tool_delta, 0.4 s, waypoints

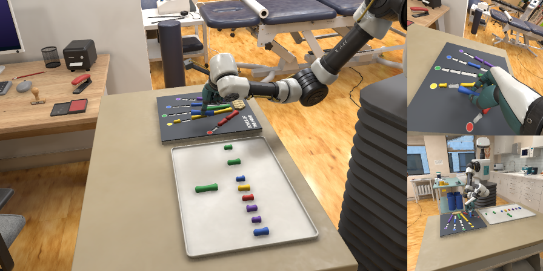R -33 593 1135, -33 95 -2, 10 5 99, 0, tips 15 35 124, 16 57 125, 7 44 64, -10 42 57, -22 41 52. Base. Camera 1458, -3 52 85, 100 6 0

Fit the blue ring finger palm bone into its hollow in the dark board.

R486609489497501501499t501510497i501490497m500501499r500501499l500501499 B500500500
